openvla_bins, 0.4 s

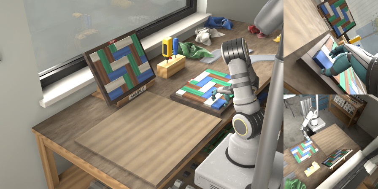R 380 34 1683, -5 69 73, -77 -49 40, 50, tips 12 8 104, 18 70 105, 4 71 106. Base. Camera 959, -3 -85 -52

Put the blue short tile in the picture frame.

102 99 106 122 122 121 235 128 120 128 128 138 128 128 138 128 128 128 128
